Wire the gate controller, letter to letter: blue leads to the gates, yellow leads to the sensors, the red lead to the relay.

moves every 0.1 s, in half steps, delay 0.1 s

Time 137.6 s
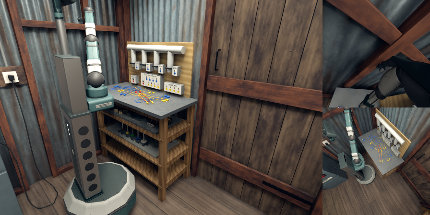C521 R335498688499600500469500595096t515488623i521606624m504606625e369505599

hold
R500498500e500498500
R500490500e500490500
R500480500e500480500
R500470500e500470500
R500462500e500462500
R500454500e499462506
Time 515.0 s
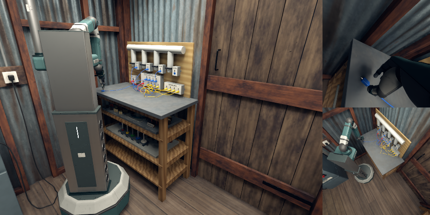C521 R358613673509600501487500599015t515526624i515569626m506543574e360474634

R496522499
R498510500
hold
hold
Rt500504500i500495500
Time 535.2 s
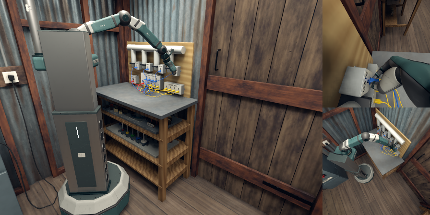C521 R528567632520565573547559435000t513538623i516558626m506545563e435466584

R502500509t502507498i502490497
R501500504500500500500t500498500i500501500
R502502502t500496500i500502499
R500500498t500494500i499503499
R496494489t501482501i499515499m500498503
R492482478500502500500t502478500i500523498m500499503
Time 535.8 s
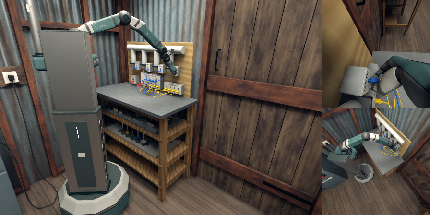C521 R528567632520565573547559434007t513533624i515563626m506545563e434465583

R489464465500504500500t502484500i500515499m500499507
R481450451500506500500t501493500i500505500m500500506
R465444442500508502500m500500506
R445448438500508502500i500498501m500500504
R421466437i500499500m500500503
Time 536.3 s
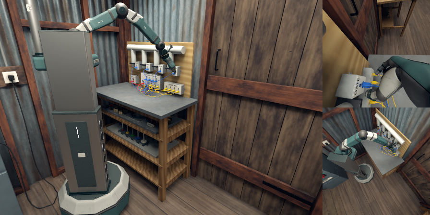C521 R523556620524565572543559432033t515514624i515580625m506544572e428450576

R401484437500504502500
R388498438500504502500
R382504439500504502500
R378508438500504502500
R380508439500504502500
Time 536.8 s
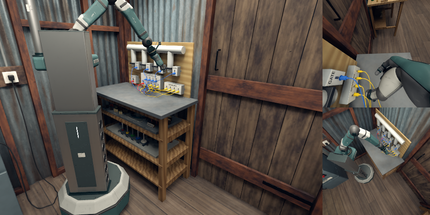C521 R496553603527565571540559430033t515514624i515579625m506544574e413432569

R387506442500504502500
R398506449500504502500
R424504462500504502500
R450504475
R478502489
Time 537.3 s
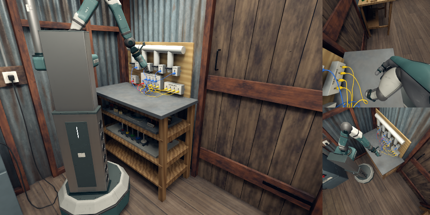C521 R470554590530565570537559428033t515514624i515579625m506544574e403425564

R495502497500500502500
hold
R500500500
hold
hold
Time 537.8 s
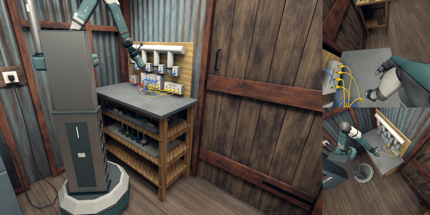C521 R469554589529566569536559428033t515514624i515579625m506544574e403424563

hold
hold
hold
hold
hold
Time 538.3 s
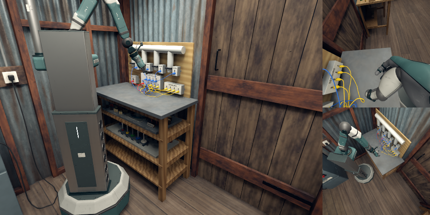C521 R469554589529566569537559428033t515514624i515579625m506544574e403424563

hold
hold
hold
hold
hold
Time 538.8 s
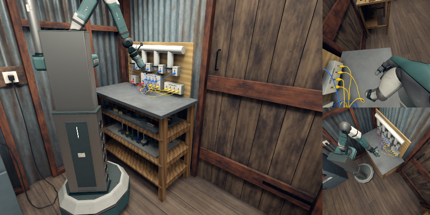C521 R469554589529566569537559428033t515514624i515579625m506544574e403424563

done
